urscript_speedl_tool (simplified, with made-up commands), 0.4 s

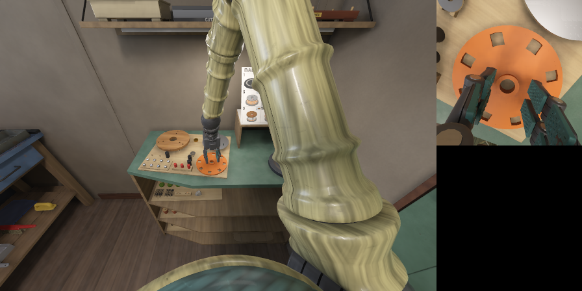R -33 561 590, 0 100 0, 99 0 17, 48. Camera 614, 0 63 78, 100 0 0

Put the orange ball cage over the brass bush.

speedl(in_tool([-0.001, -0.005, 0.020, 0.00, 0.00, 0.00]), a=5)
rq_move(147)
